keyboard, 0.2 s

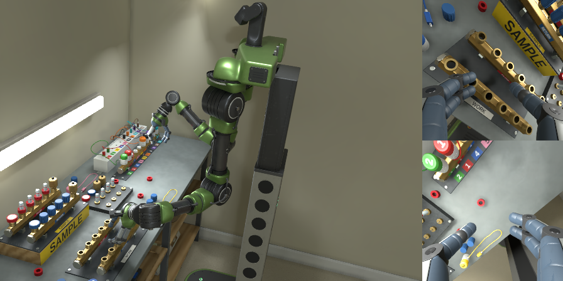R -181 895 1898, 0 100 1, 82 -1 58, 50, tips 0 -34 146, 12 33 146, -12 33 147. L -270 977 1227, -56 82 14, -32 -37 87, 50, tips 0 34 146, 12 -33 147, -12 -33 146. Base. Camera 1119, 4 41 91, 99 -10 0

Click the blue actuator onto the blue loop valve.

B 0 26 0.0
